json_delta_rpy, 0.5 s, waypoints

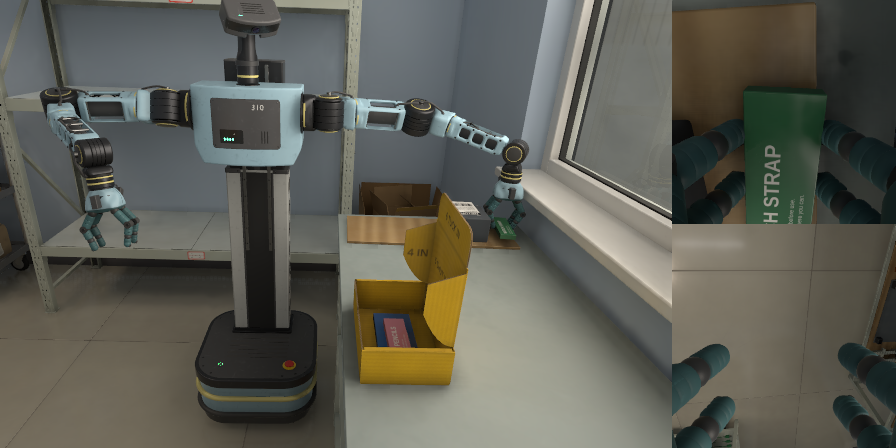R 400 -288 843, 18 14 -97, -3 99 14, 64, tips 19 -40 131, 19 40 131, -19 40 131, -19 -40 131. L 157 779 821, 0 0 -100, 11 99 -1, 39, tips 19 27 131, 19 -28 131, -19 -30 131, -19 26 131. Base. Camera 1426 224 1331, -92 3 -38, 2 100 3

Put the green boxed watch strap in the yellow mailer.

{"right": {"position": {"x": -0.1, "y": -0.5, "z": 28.2}, "rotation": {"roll": -0.1, "pitch": 0.1, "yaw": -0.1}, "grip": 0.56, "index": {"index_x": 0.0, "index_y": -1.1, "index_z": -0.3}, "ring": {"ring_x": 0.0, "ring_y": 0.2, "ring_z": 0.0}}, "left": {"position": {"x": -4.3, "y": -40.3, "z": 82.4}, "rotation": {"roll": 0.9, "pitch": 0.0, "yaw": -0.1}, "grip": 0.22, "thumb": {"thumb_x": 0.0, "thumb_y": -9.4, "thumb_z": -1.9}, "index": {"index_x": 0.0, "index_y": 14.9, "index_z": -3.1}, "middle": {"middle_x": 0.0, "middle_y": 14.6, "middle_z": -2.9}, "ring": {"ring_x": 0.0, "ring_y": -12.4, "ring_z": -2.9}}, "base": {"forward": -0.1, "left": 0.2, "turn_left": 0.0}}
